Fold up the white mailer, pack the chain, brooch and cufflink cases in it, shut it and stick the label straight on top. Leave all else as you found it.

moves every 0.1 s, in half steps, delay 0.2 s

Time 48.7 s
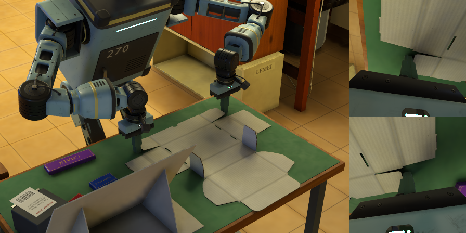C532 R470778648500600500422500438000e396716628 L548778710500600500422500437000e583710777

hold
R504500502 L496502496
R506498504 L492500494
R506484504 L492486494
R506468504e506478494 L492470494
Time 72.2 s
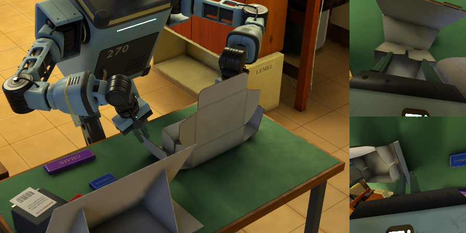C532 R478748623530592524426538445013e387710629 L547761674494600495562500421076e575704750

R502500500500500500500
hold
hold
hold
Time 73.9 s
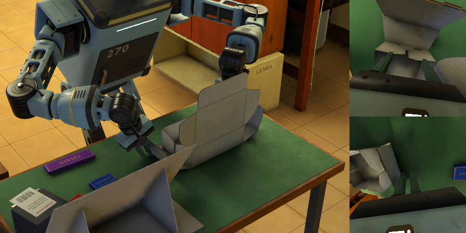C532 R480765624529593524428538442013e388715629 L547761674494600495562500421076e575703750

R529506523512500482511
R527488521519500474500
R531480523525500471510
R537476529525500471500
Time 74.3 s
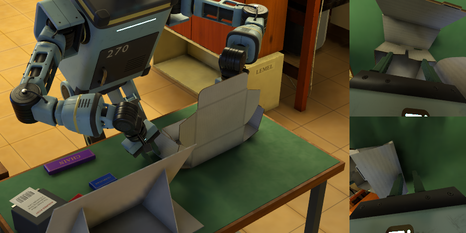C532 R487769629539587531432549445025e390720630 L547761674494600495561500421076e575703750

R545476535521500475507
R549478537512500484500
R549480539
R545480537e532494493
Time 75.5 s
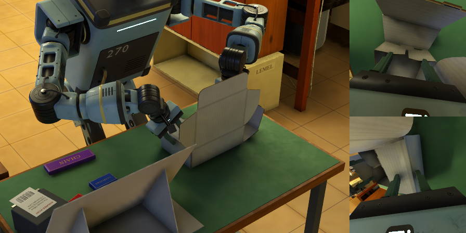C532 R505760644539587531432550446042e405719629 L547761674494600495561500421076e575704750

R504516500473500531500
R504520500475500533500
R502522500475500531497
R498530500481498526500
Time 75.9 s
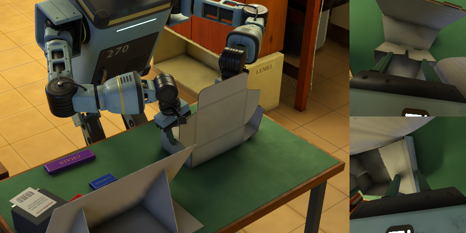C532 R506763644517598513424521439042e418714629 L547761674494600495561500421076e575704750

R498538498488498518500
R496548498494500510500
R496544498498500502488
R494528496500500500500
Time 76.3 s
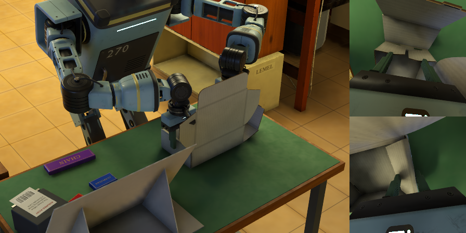C532 R506769644500600500422501437039e428712631 L547761674494600495561500421076e575704750

R496516498502500500490
R494508496500500500490
R492506494500500500490
R490506492500500502490
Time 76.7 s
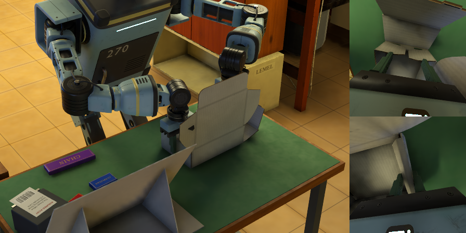C532 R505773643501600500422501437026e428714632 L547761674494600495561500421076e575704750

R488504490498500504490
R490504492498500504490
R492504492498500504490
R494506494498500504491
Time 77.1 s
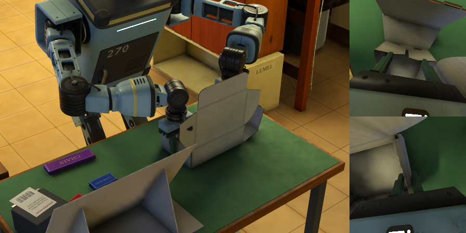C532 R504773643502600501422502437020e426715631 L547761674494600495562500421076e575704750

R494506494498500504491
R494506496498500504492
R496504496498500504494
R498502498498500502495
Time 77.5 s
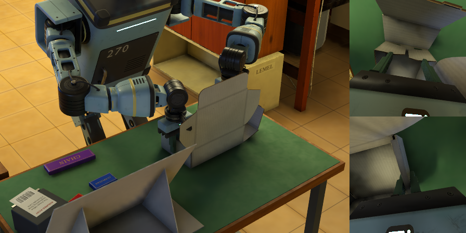C532 R503773642501600501422502438010e426714631 L547761674494600495562500421076e575704750

R500498498500500502495
hold
hold
hold
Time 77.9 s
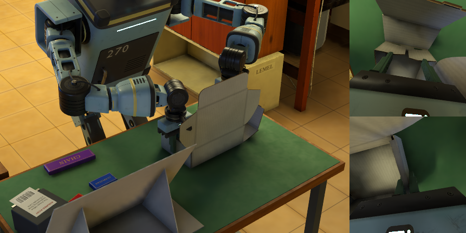C532 R503773642500600500422500438009e426714631 L547761674494600495562500421076e575704750

R500516500
R500526500500500500511
R500516500
R500496500500500502513
R504448498
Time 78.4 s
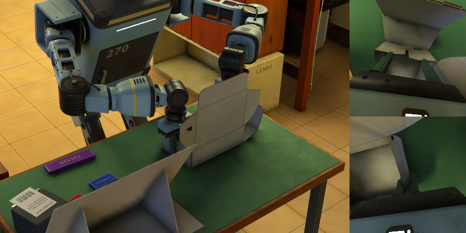C532 R503773642500600500422500438011e426714631 L547761674494600495562500421076e575704750

R502426500
R502422500e498454492
R502430498
R500458498
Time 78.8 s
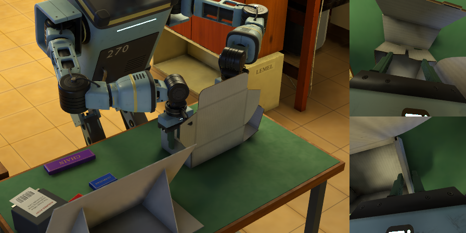C532 R503766642500600500422500437024e426711630 L547761674494600495562500421076e575704750

hold
R500500500
R500502500500500500476
hold
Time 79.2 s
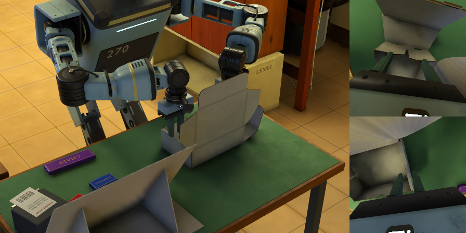C532 R503756642500600500422500437024e426705630 L547761674494600495562500421076e575704750

hold
hold
R502504500
R502516500
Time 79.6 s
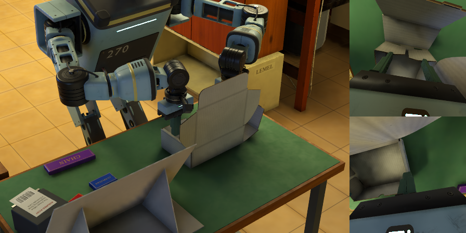C532 R503756642500600500422500437000e426705629 L547761674494600495562500421076e575704750

R502530500
R500536498
R500534498
R498536498
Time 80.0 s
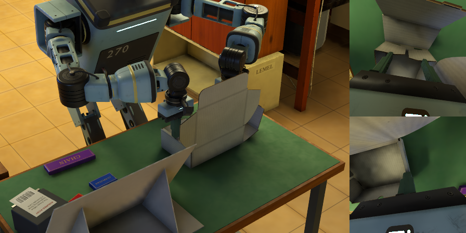C532 R503759642500600500422500437000e426707630 L547761674494600495562500421076e575704750

hold
hold
hold
hold
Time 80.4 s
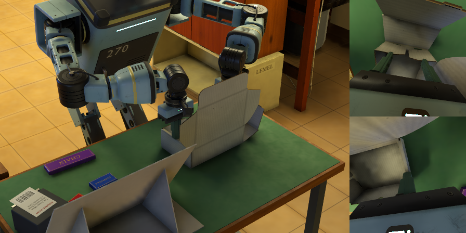C532 R503760642501600499422500437000e426707630 L547761675494600495562500421075e575704750

R498526496 L502480504
R498518496 L506446508500504500488
L522434515492524502500
L535448529486546506471
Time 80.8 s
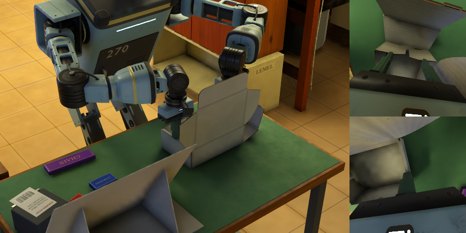C532 R503760642500600500422500437000e426707630 L547760675494600496561501421076e575703750

R500516498 L545466539480560507500
L547478543478566509460e530500587
L547486543480568509460
L545488539480570507462
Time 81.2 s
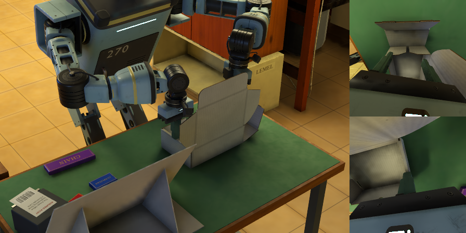C532 R503760642500600500422500437000e426707630 L553748681489599488536493407076e580700762

L539496535478570501500
L537504531478570495482
L533510525478570491500
L531512521478570491476
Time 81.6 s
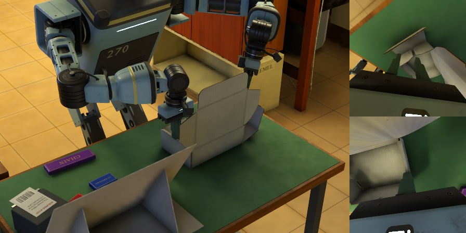C532 R503760642500600500422500437000e426707630 L563745690477595480487476404036e584701777

L529516521478568491500
L527516521480564489500
L518510512488542494500
L506504502496516498500
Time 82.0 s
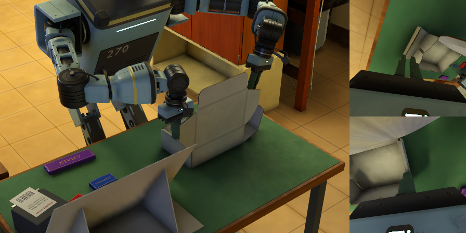C532 R503760642500600500422500437000e426707630 L569747696472593477441464428012e584705785

hold
hold
L502502498
hold
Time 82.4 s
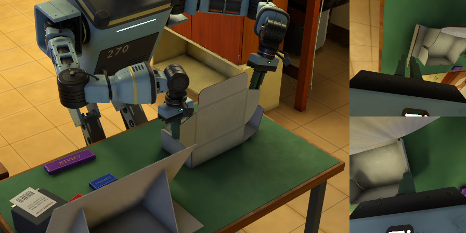C532 R503760642500600500422500437000e426707630 L571748698471593477428463442012e584706787

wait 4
L500502496
hold
hold
hold
L500532498e500502502
L500562496
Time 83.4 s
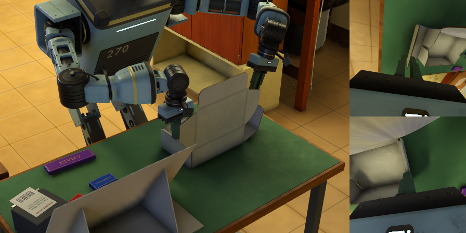C532 R503760642500600500422500437000e426707630 L571748698471593477428463442012e584706787

L500578496
L496580494
L484570486498500502500
L473554475496500504504
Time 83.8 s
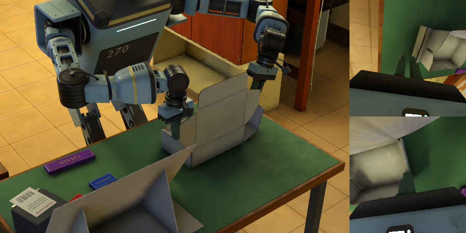C532 R503760642500600500422500437000e426707630 L571759697471593477428463442012e584709786

L467532471494500508500
L465512471490500516508
L469492475481500524500
L469480475477500529510
